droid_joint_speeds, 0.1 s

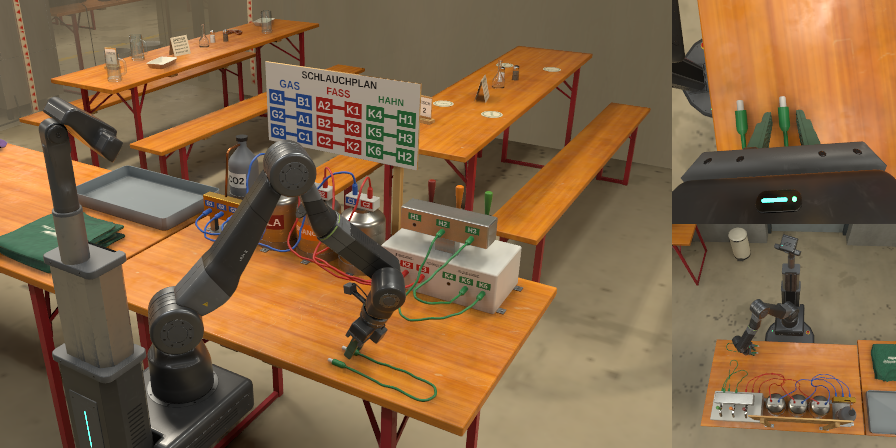R joints 43 46 88 21 65 -143, 377 -281 16, 2 42 -91, 100 -4 0, 34. Torso joints 374. Base. Camera -946 -1060 1099, 76 48 -43, 53 -85 -1

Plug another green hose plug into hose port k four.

[0.01, -0.01, 0.01, 0.01, 0.00, 0.02, 1.00, 0.000, 0.000, 0.000, 0.00]
